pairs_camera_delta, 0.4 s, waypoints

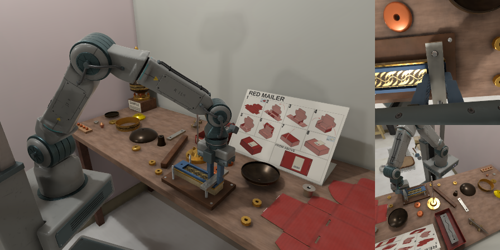R 89 169 755, 2 92 40, 74 25 -62, 24. Base. Camera 528, -3 -92 -40

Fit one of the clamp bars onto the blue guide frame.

position x=+0 y=-2 z=-1 grip=+13
